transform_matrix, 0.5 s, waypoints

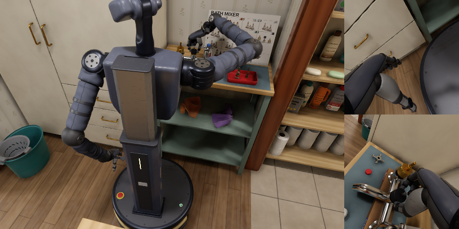R 565 -163 970, -1 -1 -100, 20 98 -1, 17, tips 14 24 124, 15 68 125, 7 43 68, -10 41 60, -21 41 55. L 68 242 409, 0 0 -100, -100 0 0, 96, tips 15 12 123, 21 -106 124, 4 -106 125, -13 -107 122, -28 -104 102. Base. Camera -770 -228 1673, 72 10 -68, 16 -99 1
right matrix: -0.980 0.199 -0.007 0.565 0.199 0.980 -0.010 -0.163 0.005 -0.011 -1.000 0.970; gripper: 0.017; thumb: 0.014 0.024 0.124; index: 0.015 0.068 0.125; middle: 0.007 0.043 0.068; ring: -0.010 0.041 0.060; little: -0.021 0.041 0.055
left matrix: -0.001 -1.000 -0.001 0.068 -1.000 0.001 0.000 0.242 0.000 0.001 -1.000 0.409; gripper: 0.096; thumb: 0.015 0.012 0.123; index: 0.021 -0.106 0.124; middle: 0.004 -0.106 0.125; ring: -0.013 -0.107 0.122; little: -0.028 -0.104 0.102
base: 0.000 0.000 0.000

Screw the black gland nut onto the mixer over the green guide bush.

right matrix: -0.480 0.877 -0.005 0.564 0.877 0.480 0.000 -0.163 0.002 -0.005 -1.000 0.971; gripper: 0.002; thumb: 0.018 0.041 0.120; index: 0.017 0.052 0.120; middle: 0.007 0.043 0.064; ring: -0.010 0.041 0.057; little: -0.021 0.042 0.052
left matrix: 0.000 -1.000 0.000 0.068 -1.000 0.000 0.000 0.242 0.000 0.000 -1.000 0.409
